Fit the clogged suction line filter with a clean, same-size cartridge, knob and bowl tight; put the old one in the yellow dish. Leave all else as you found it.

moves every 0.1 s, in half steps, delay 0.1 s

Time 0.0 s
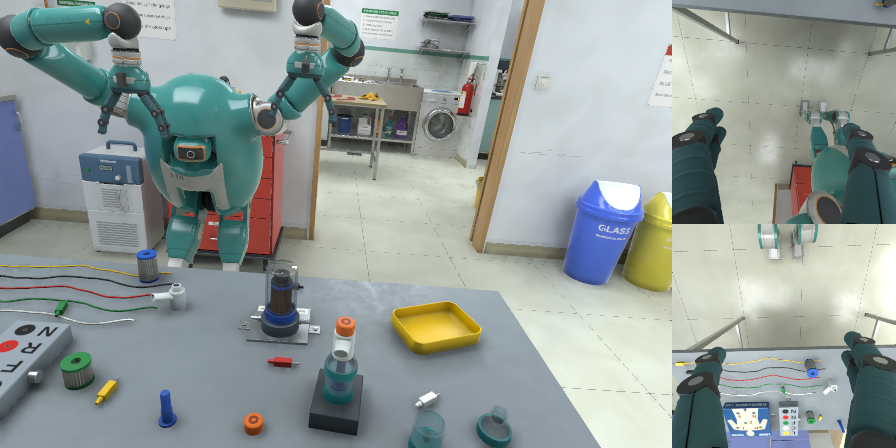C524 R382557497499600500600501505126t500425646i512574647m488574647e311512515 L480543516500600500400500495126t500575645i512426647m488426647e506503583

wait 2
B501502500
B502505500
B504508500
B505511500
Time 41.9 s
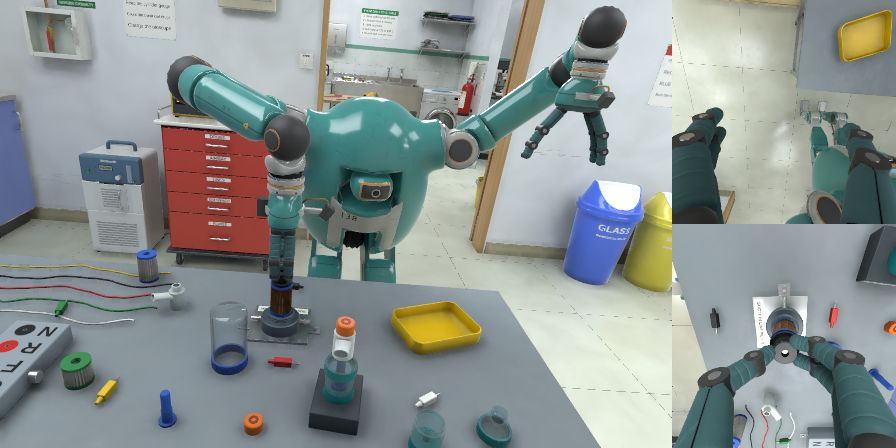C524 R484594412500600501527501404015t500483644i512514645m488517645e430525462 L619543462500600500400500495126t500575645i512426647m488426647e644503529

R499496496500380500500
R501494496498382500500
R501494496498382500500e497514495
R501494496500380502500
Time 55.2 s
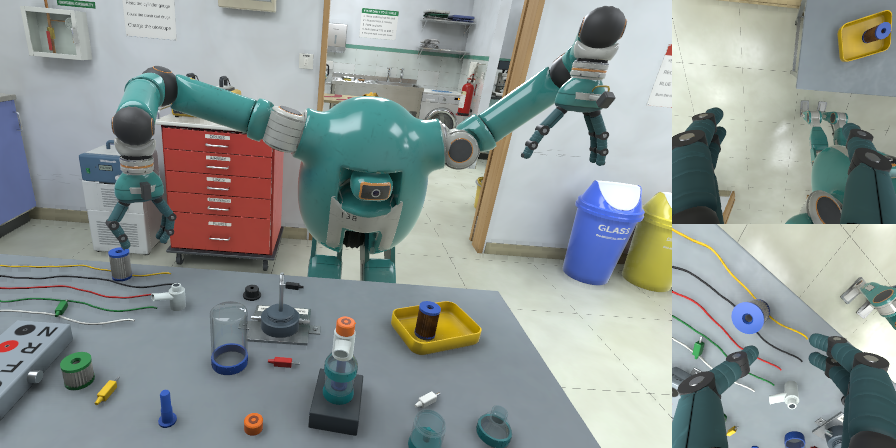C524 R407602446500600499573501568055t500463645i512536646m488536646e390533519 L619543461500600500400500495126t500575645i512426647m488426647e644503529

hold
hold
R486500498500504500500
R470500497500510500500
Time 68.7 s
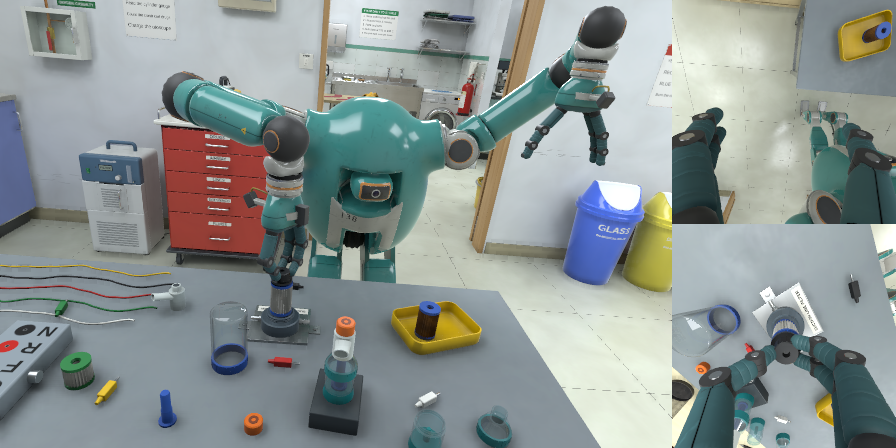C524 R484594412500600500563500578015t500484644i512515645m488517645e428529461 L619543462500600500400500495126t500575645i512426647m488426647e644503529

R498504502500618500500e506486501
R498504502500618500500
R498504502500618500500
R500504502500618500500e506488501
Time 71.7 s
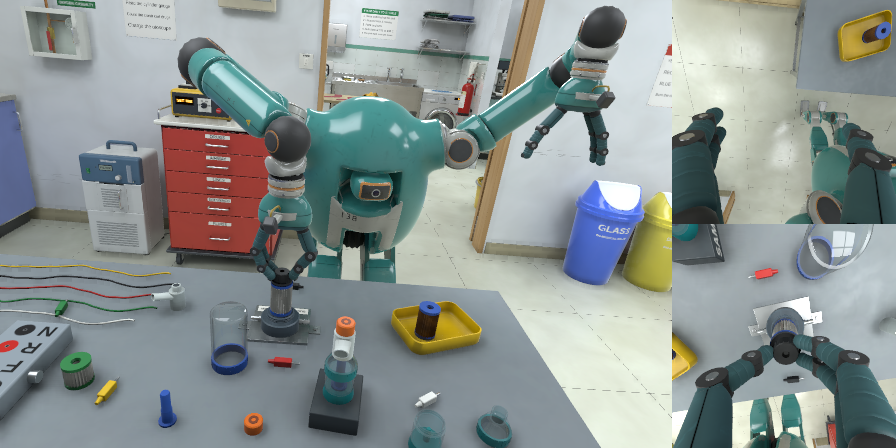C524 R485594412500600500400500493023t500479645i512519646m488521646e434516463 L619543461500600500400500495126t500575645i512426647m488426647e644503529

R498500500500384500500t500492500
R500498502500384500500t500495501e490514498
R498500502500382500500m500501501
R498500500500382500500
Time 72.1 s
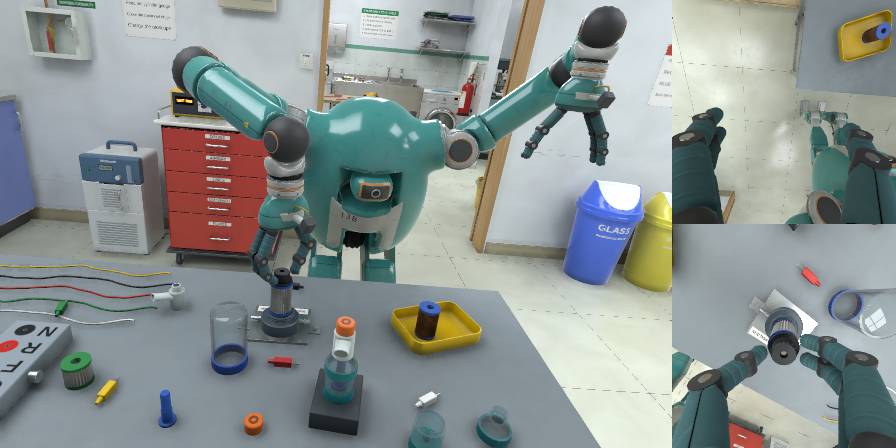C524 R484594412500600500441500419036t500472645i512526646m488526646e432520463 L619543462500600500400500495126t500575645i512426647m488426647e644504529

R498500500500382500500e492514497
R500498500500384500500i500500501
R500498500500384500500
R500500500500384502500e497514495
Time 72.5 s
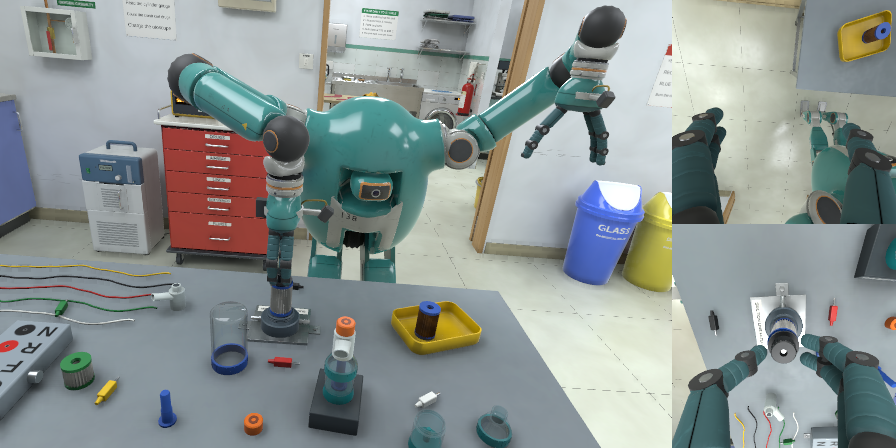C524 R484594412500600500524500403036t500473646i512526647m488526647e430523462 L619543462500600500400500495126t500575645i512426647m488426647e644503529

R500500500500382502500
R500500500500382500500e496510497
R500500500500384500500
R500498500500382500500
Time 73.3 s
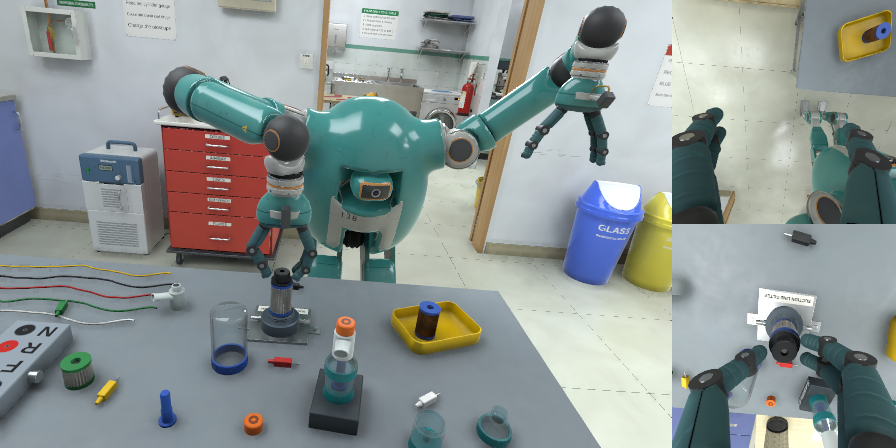C524 R484594412500600500591500541036t500473646i512526647m488526647e428528461 L619543461500600500400500495126t500575645i512426647m488426647e644503529

R500498500500382502500
R500500500500382500500e496510499
R500500500500392500500t500504500i500495500m500495500
R500500500500432500500t500512500i500487500m500487500
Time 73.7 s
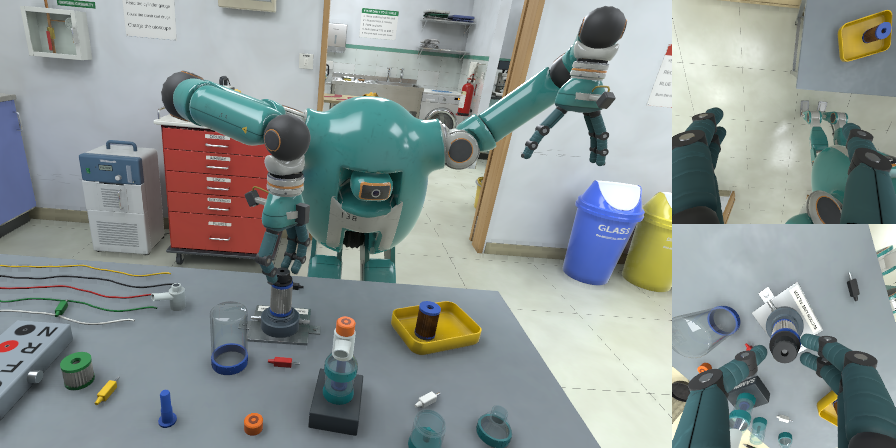C524 R484594412500600500529500596034t500473646i512525647m488525647e427531461 L619543461500600500400500495126t500575645i512426647m488426647e644504529

R500498500500484500500t500512500i500487500
R500500500500542500500t500504499i500496499m500496499
R500500500500586500500t500517492i500489494m500486494e504486503
R500500500500606500500t500531482i500478488m500475487
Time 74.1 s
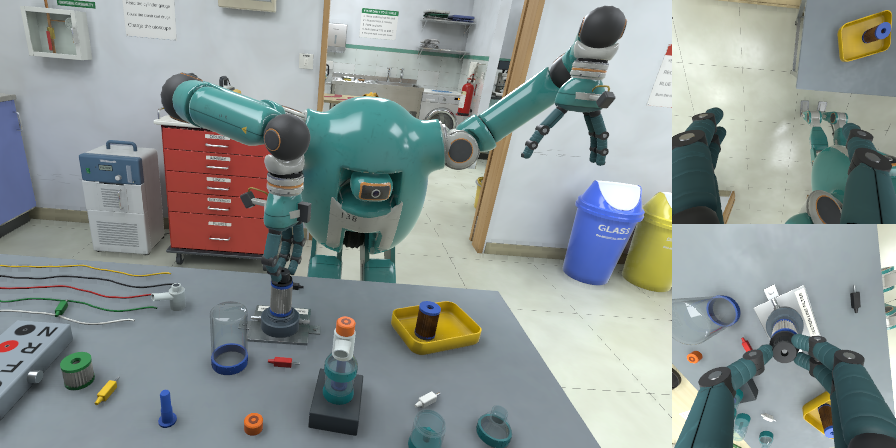C524 R484594412500600500549500587018t500481645i512516646m488517647e428530461 L619543461500600500400500495126t500575645i512426647m488426647e644503529

R500498500500610500500t500538475i500472485m500468483
R502498500500610500500i500472485m500469483e506488501
R502496500498610500500t500538475i500471485m500468483
R502496500498612500500t500536477i500472486m500469484e506484503
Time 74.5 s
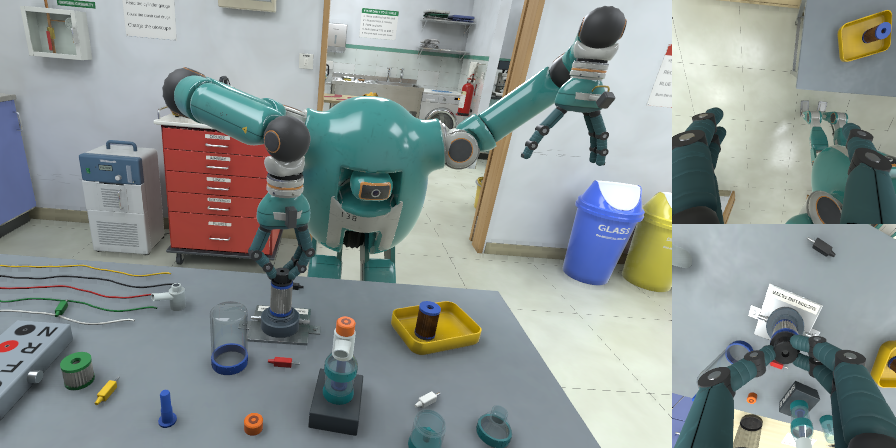C524 R484594412499600500597501523015t500483644i512515645m488516646e428528461 L619543461500600500400500495126t500575645i512426647m488426647e644503529

R502496498500612500500
R502496498500610500500
R500496498498610500500e506484503
R500496498498610500500t500537475i500471485m500468483
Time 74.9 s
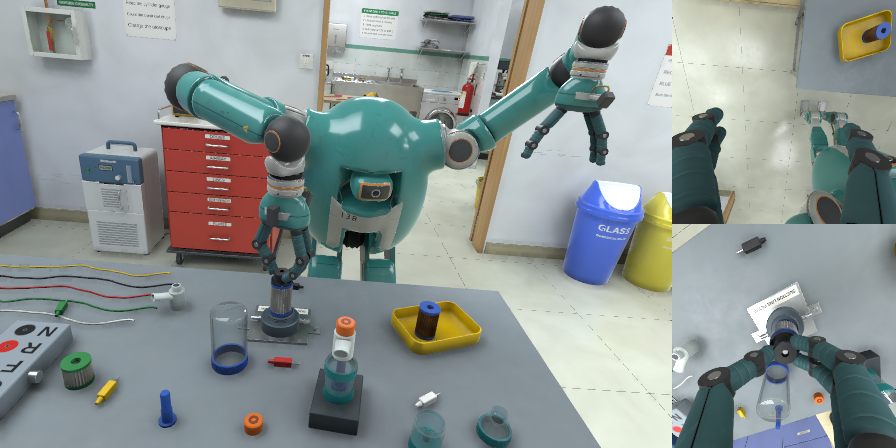C524 R484594412499600501583501444015t500483644i512514645m488516646e429525462 L619543461500600500400500495126t500575645i512426647m488426647e644503529

R500496498500610500500
R501496496500612500500e508484503
R499496496500612500500
R498496498498612500500
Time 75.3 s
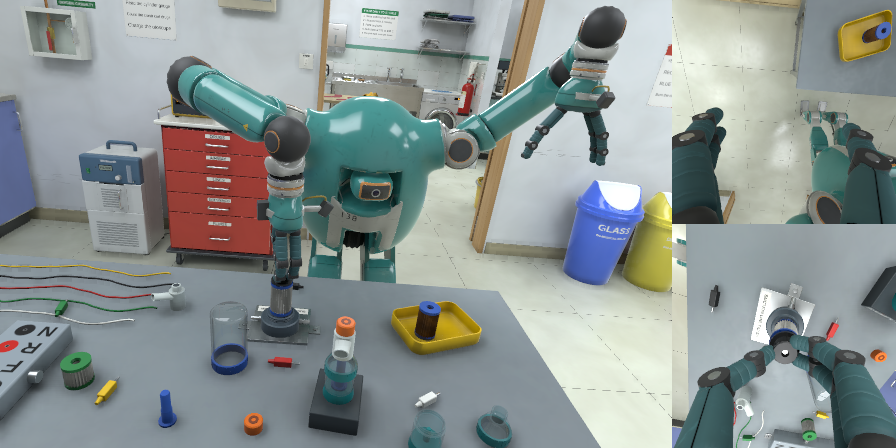C524 R484594412500600501516501401015t500483644i512514645m488516646e431522462 L619543462500600500400500495126t500575645i512426647m488426647e644503529

R498496498498610500500e505484505
R498496498500610500500
R496496497500610500500e510482504
R496496497500610500500
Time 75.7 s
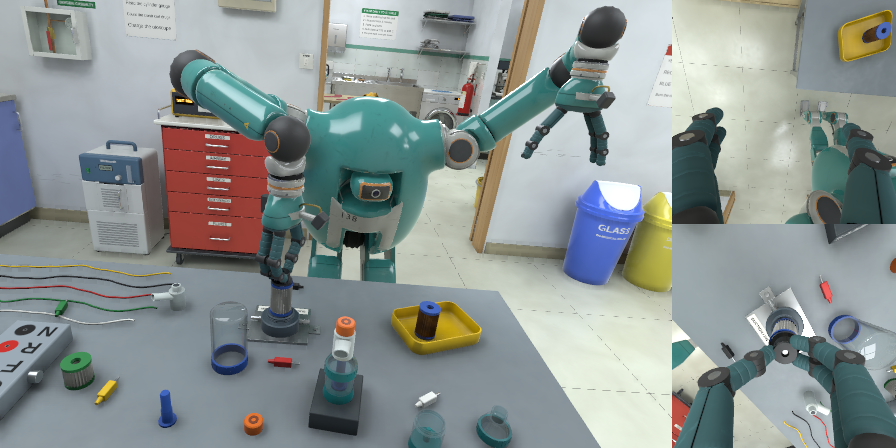C524 R484594412500600500438501421015t500483644i512514645m488516646e432519463 L619543461500600500400500495126t500575645i512426647m488426647e644503529

R496496497500610500500e509480506
R496496497500610500500
R496496499500612500500t500530483i500478490m500475488
R496496499500612500500t500511496i500492497m500491497e509480508
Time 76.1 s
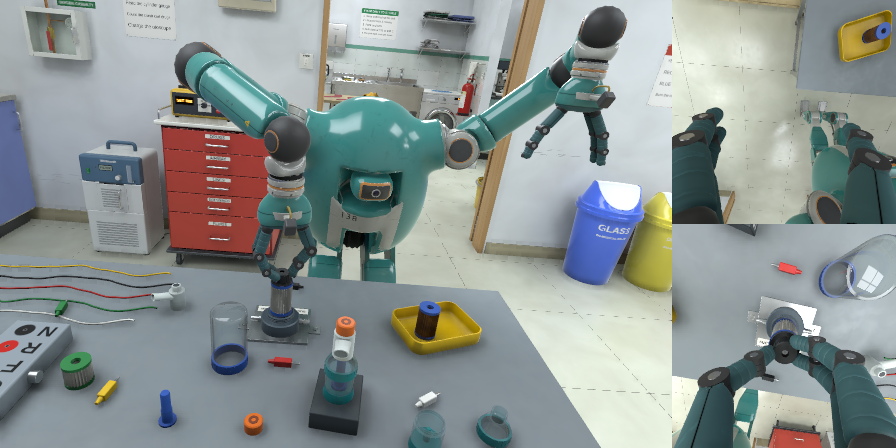C524 R484594412500600500400500492015t500483644i512514645m488516646e434516464 L619543461500600500400500495126t500575645i512426647m488426647e644503529

R496496499500602500500t500499500i500501500m500501500
R498498500500564500500t500498500i500502500m500502500
R498498500500524500500t500498500i500503500m500503500
Rt500497500i500504500m500503500
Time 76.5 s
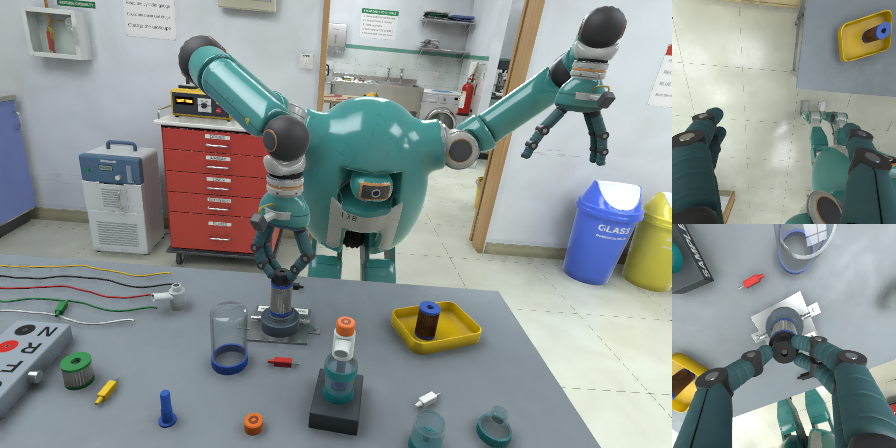C524 R484594412500600500408500540021t500479645i512517646m488518646e436513464 L619543461500600500400500495126t500575645i512426647m488426647e644503529

Rt500494500i500509500m500508500
Rt500493500i500508501
Rt500497500m500505500
R500500502500492500500
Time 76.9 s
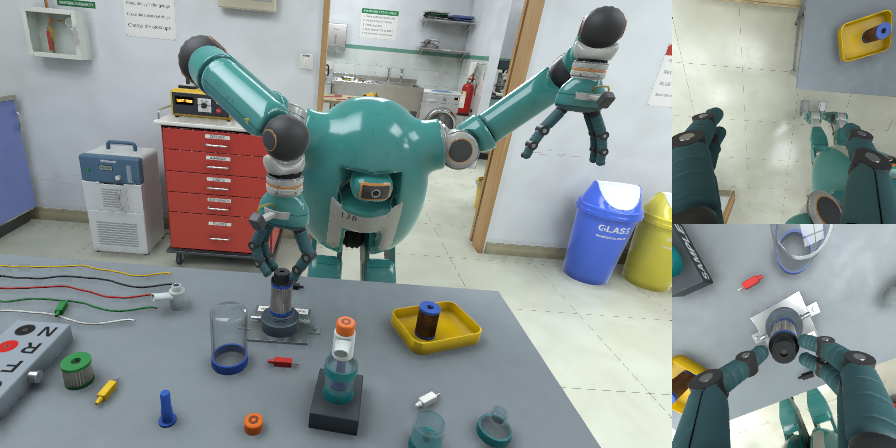C524 R484594412500600500408500540035t500473645i512525646m488526646e436513464 L619543461500600500400500495126t500575645i512426647m488426647e644503529

R500500502500454500500
R500500500500414500500e490512498
R500502500500394500500
R500502500500390500500t500500501e490516496
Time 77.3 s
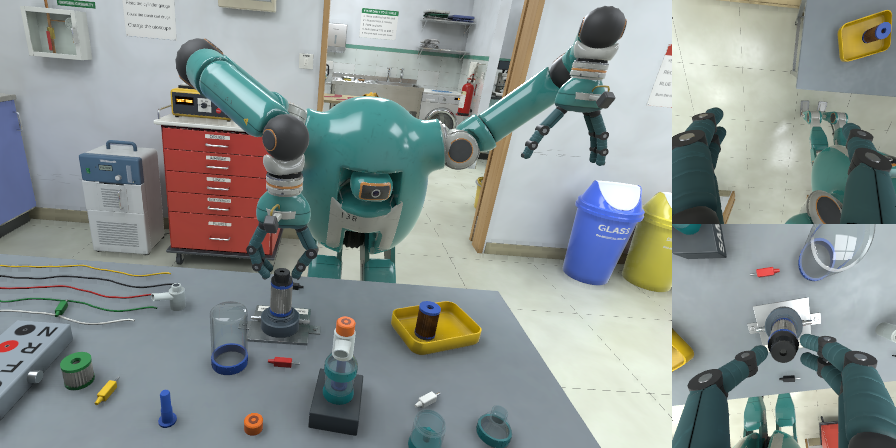C524 R484594412501600500401501488035t500473645i512525647m488526646e434516464 L619543461500600500400500495126t500575645i512426647m488426647e644503529

R500500500500388500500
R500498500500388500500
R500500500500390500500e492514497
R500500500500390500500
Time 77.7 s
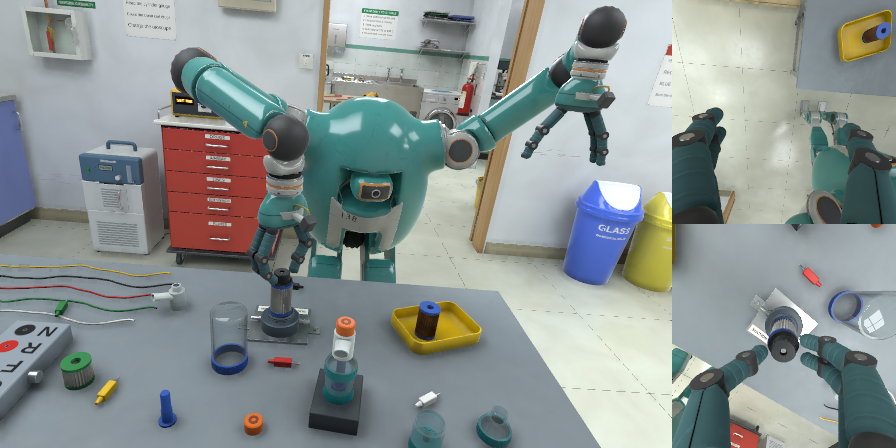C524 R484594412501600501442501419035t500473646i512525647m488526646e432520463 L619543461500600500400500495126t500575645i512426647m488426647e644504529

R500500500500390500500
R500500500500390500500e494512497
R500500500500390500500
R500500500500390500500
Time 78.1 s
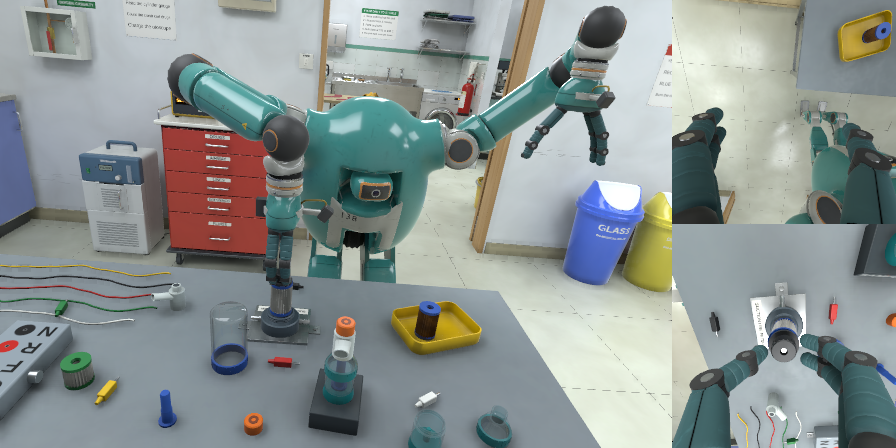C524 R484593412500600501520501402035t500473646i512525647m488526646e430523462 L619543461500600500400500495126t500575645i512426647m488426647e644503529

R500502500500390500500e497514495
R500500500500390500500
R500500500500388500500e498508498
R500500500500388500500
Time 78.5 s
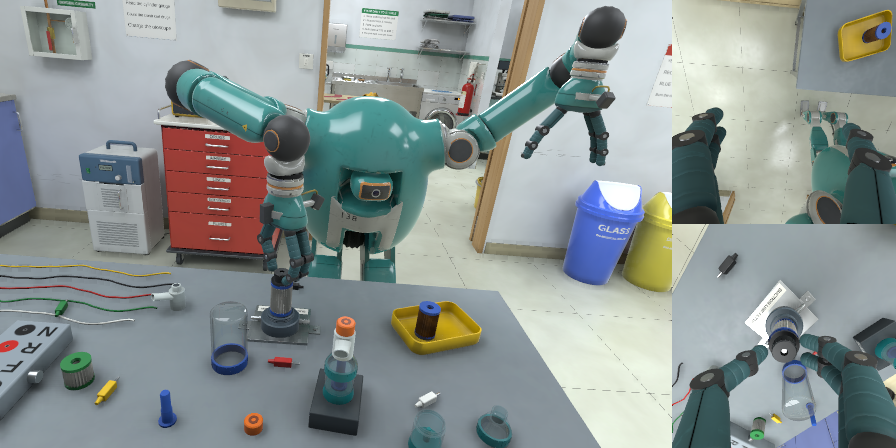C524 R484594412500600501586500449035t500473646i512525647m488526646e429526462 L619543461500600500400500495126t500575645i512426647m488426647e644503529

R500500500500390500500
R500500500500390502500e496508499
R500500500500388500500
R500500500500388500500
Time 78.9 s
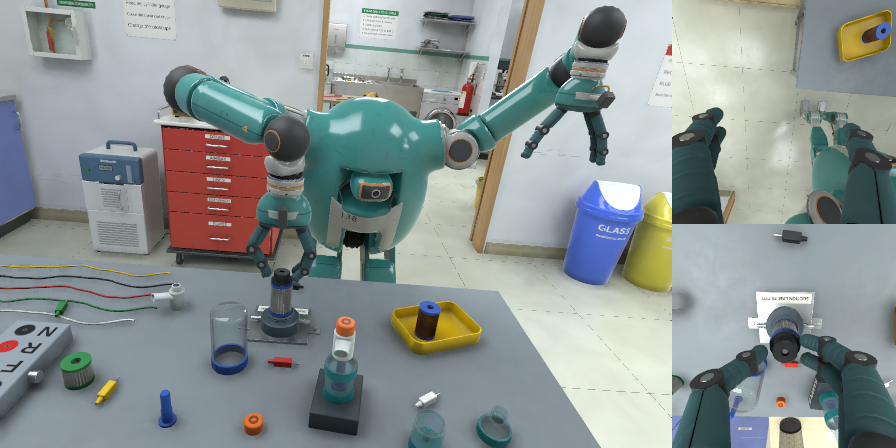C524 R484594412500600500596500529035t500473646i512525647m488526646e428528461 L619543461500600500400500495126t500575645i512426647m488426647e644503529

R498502500500390500500e496508499
R500500500500390500500
R502498500500390500500
R502500500500396500500t500505500i500496500m500496500
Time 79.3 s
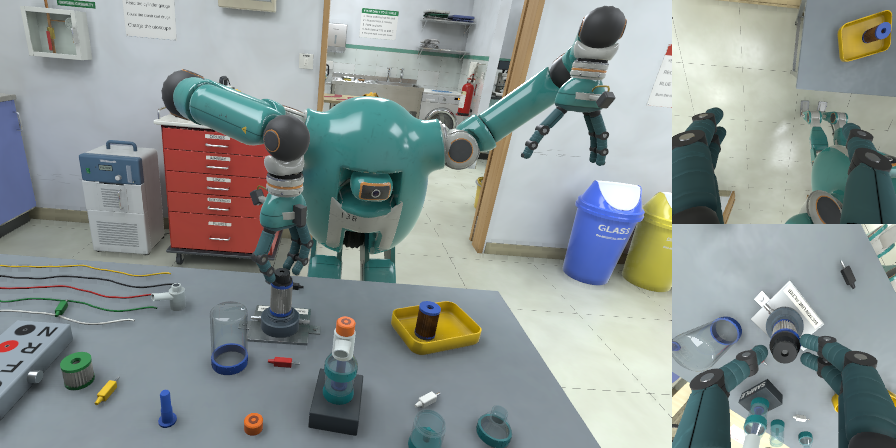C524 R484594412500600500544500590035t500473646i512525647m488526646e427531461 L619543461500600500400500495126t500575645i512426647m488426647e644503529

R500500500500434500500t500513500i500488500m500489500
R500500500500484500500i500488500m500489500e500496502
R500500500500544500500t500503500i500495500m500490500
R500500502500588500500t500502499m500499500
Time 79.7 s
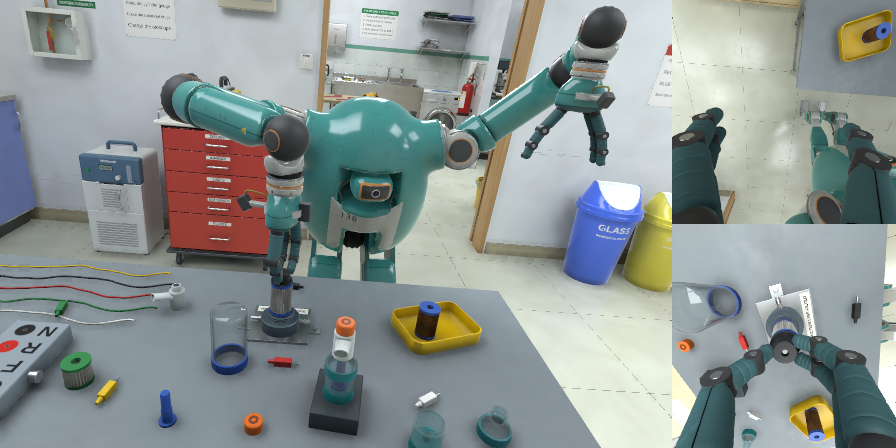C524 R484594412500600500530500595020t500480647i512516647m488518647e427531461 L619543461500600500400500495126t500575645i512426647m488426647e644504529

R500502500500608500500t500519492i500489495m500489495e504486503
R500502500500612500500t500532483i500479490m500479490
R502500500500612500500t500534481i500476489m500476489
R502498500500610500500t500528486i500480492m500480492e506488501
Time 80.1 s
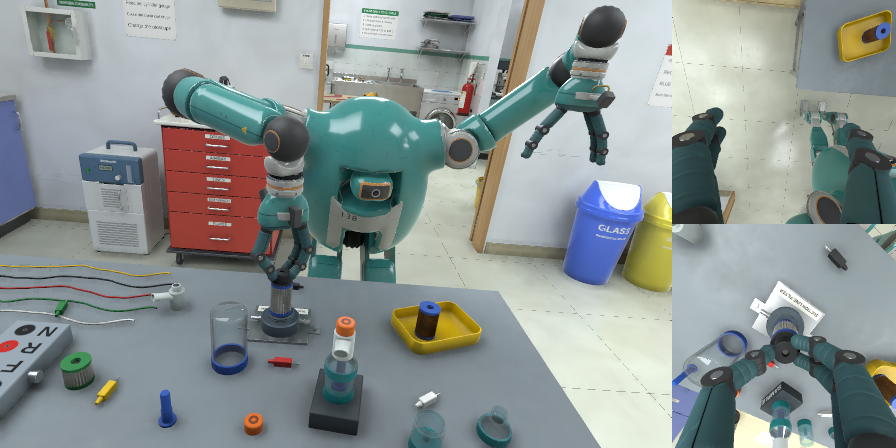C524 R484594412499600500590501543015t500483645i512515646m488517646e428529461 L619543461500600500400500495126t500575645i512426647m488426647e644503529

R502498500500610500500t500531483i500477490m500477490
R502498498498612500500t500534479i500474487m500474487e506486503
R502498498498612500500t500537476i500471485m500471485
R502498498498612500500m500472486e506486503
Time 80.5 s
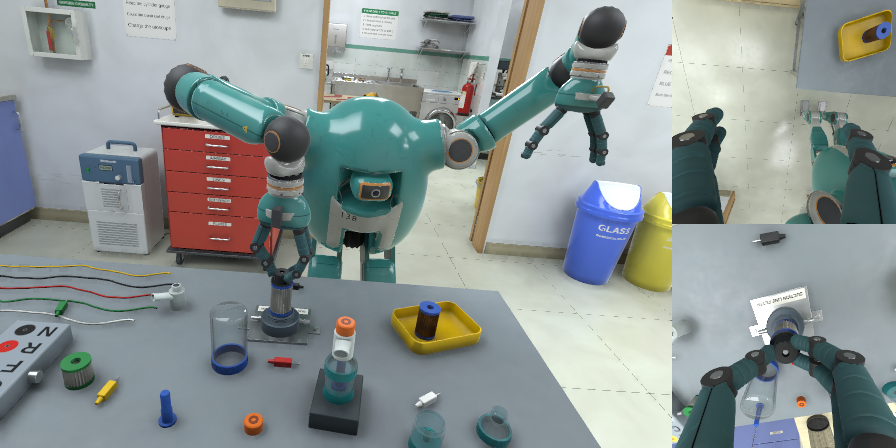C524 R484594412499600500593501463015t500484645i512515646m488516646e429526461 L619543462500600500400500495126t500575645i512426647m488426647e644504529

R501498496500612498500
R501498496500610500500t500538475m500471485e506486503
R501498496500610500500
R501498496498612500500e506486503
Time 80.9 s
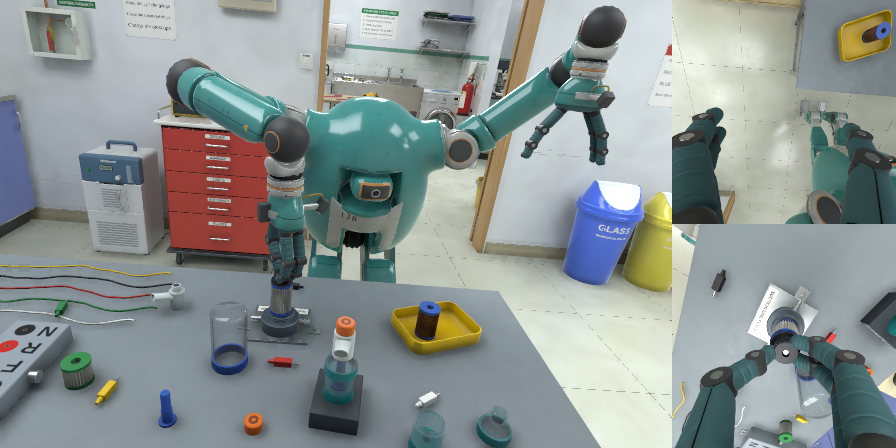C524 R484594413500600501536501407015t500484645i512515646m488516646e430524462 L619543462500600500400500495126t500575645i512426647m488426647e644503529

R499498496498612500500
R499498496500612500500e508484503
R497498495500612500500
R497498495500612500500e507482505
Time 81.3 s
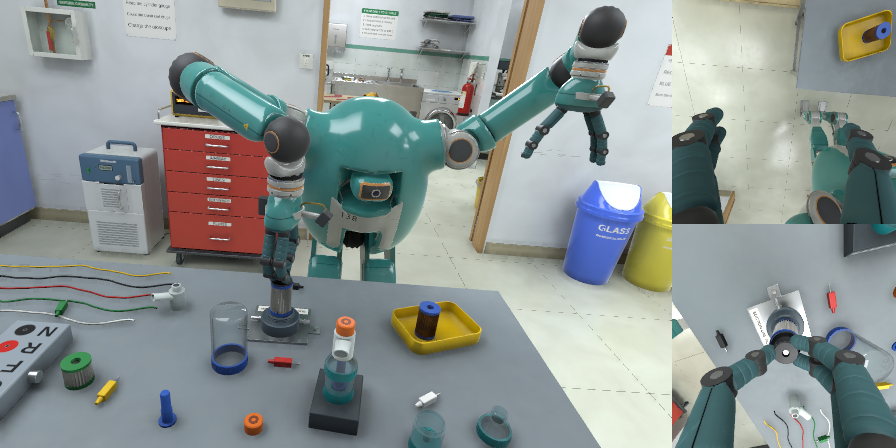C524 R485594412500600501456501410015t500484645i512515646m488516646e431521463 L619543462500600500400500495126t500575645i512426647m488426647e644503529

R496498497500612500500
R496498497500610500500e509480506
R494498497500612500500
R494498499500612502500t500530484i500477490m500477490
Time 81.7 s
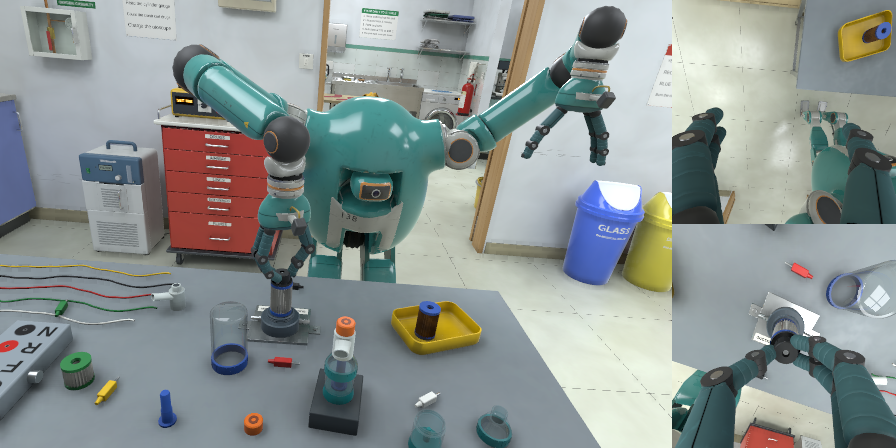C524 R485594412501600500404501472015t500484645i512515646m488516646e433517463 L619543461500600500400500495126t500575645i512426647m488426647e644503529

R494498499500612502500t500511496i500492497m500492497e511480506
R496498499500604500500t500499500i500501500m500501500
R496498501500566500500t500498500i500502500m500502500
R496498501500524500500t500498499i500503500m500503500
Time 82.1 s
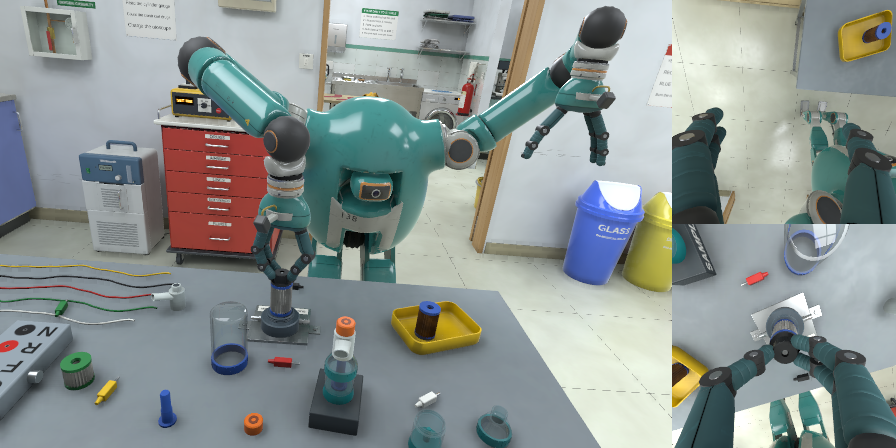C524 R484594412501600500408501540020t500480646i512516646m488518646e435514464 L619543461500600500400500495126t500575645i512426647m488426647e644503529

R498500500t500498499i500504500m500504500
Rt500494499i500509500m500507500
Rt500493499
Rt500495500
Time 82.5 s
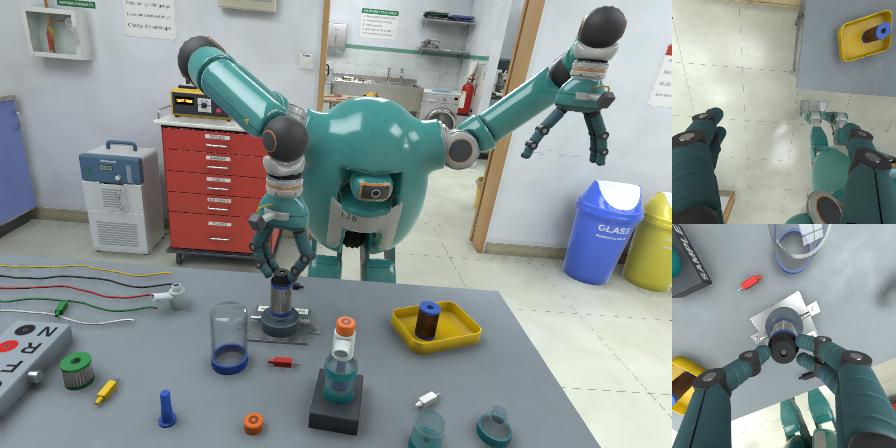C524 R484594412500600500409501541032t500474645i512524646m488524646e435514464 L619543461500600500400500495126t500575645i512426647m488426647e644503529

R500500500500492500500t500499500
R500500500500454500500t500500501
R500500500500412500500e492512497
R500500500500392500500m500501500
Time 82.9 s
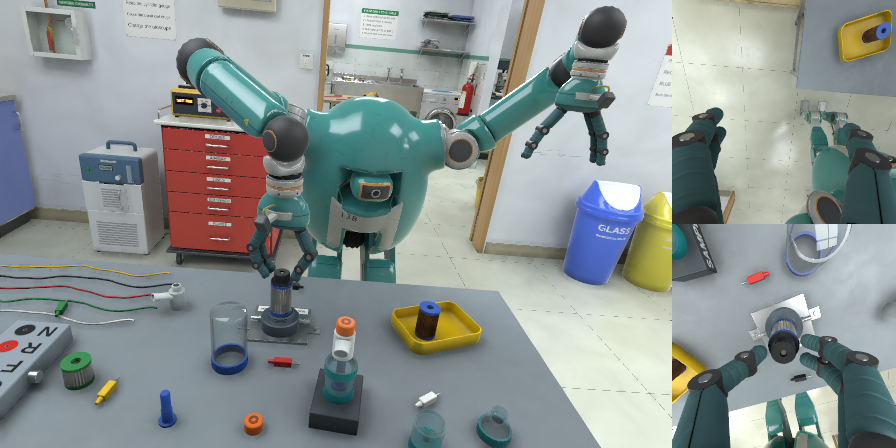C524 R484594412501600500400501509036t500472646i512526646m488525646e434515464 L619543461500600500400500495126t500575645i512426647m488426647e644503529

R500500500500388500500
R500500500500386500500e490516496
R500500500500388500500
R500500500500388502500
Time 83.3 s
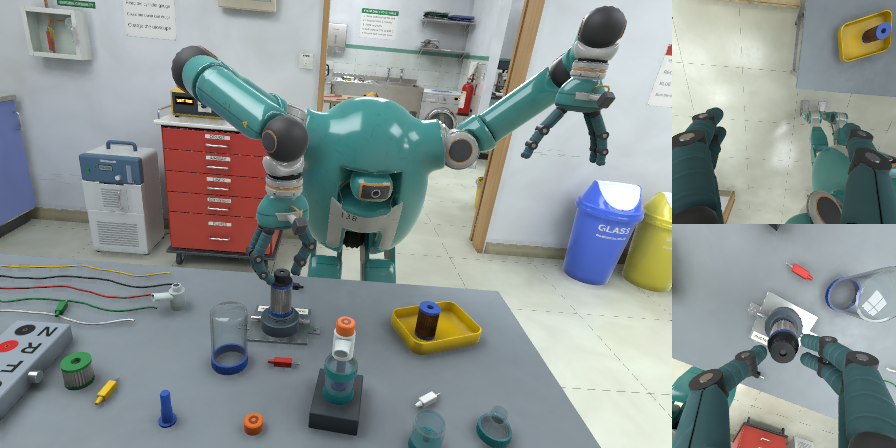C524 R484594412501600500427501432036t500472646i512526646m488526646e432519463 L619543461500600500400500495126t500575645i512426647m488426647e644503529

R500500500500386500500e494512497
R500500500500386500500
R500500500500388500500
R500502502500388500500e494514497
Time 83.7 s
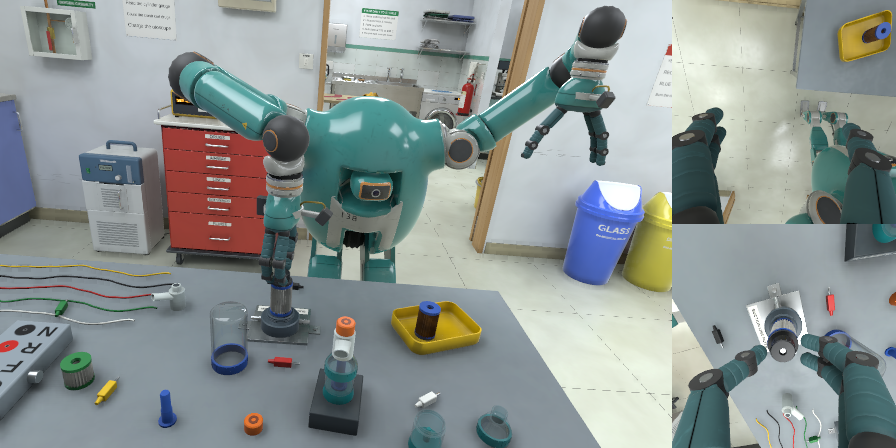C524 R484594412500600500502500400036t500472646i512526646m488526646e430523462 L619543461500600500400500495126t500575645i512426647m488426647e644503529

R500500500500388500500
R500500500500386500500
R500500500500386502500e496510497
R500500500500388502500
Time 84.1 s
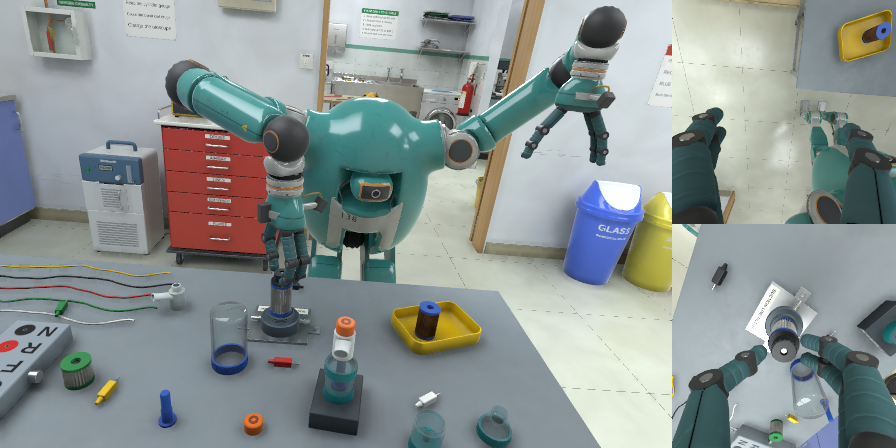C524 R484594412500600500576500435036t500472646i512526646m488526646e429525462 L619543461500600500400500495126t500575645i512426647m488426647e644503529

R502500500500388500500
R500502500500388500500e496512497
R500500500500386500500
R500498500500388500500
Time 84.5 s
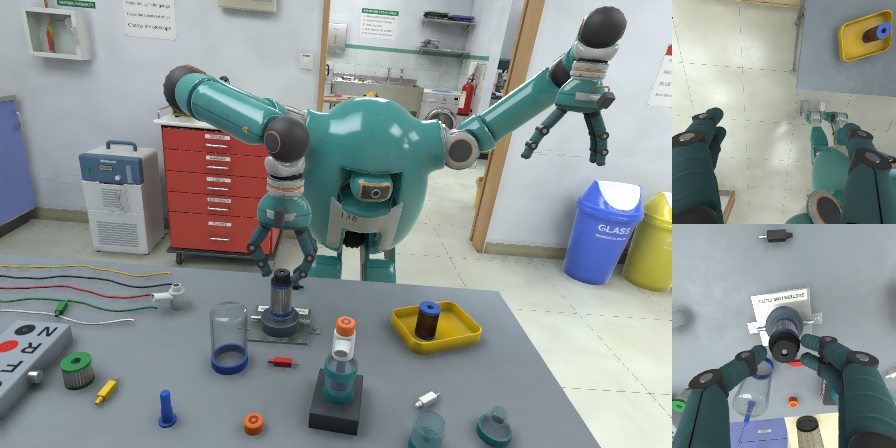C524 R484594412500600500599500514036t500472646i512526646m488526646e428528461 L619543461500600500400500495126t500575645i512426647m488426647e644504529

R500500500500388500500e496508499
R500500500500386502500
R500500500500388502500
R500502500500388500500e496512497
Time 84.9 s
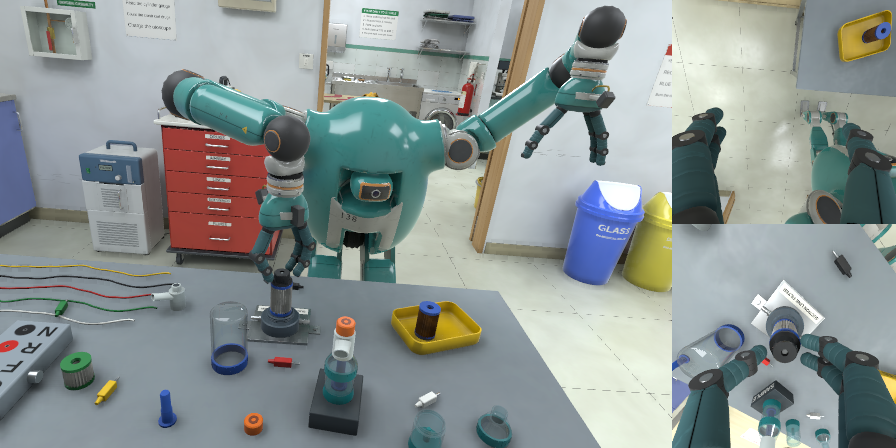C524 R484594412500600499556501583036t500472646i512526646m488526646e427531461 L619543461500600500400500495126t500575645i512426647m488426647e644504529

R500500500500396500500
R500500500500434500500
R500502500500474500500t500505500i500497501m500497501
Rt500513500i500489501m500489501
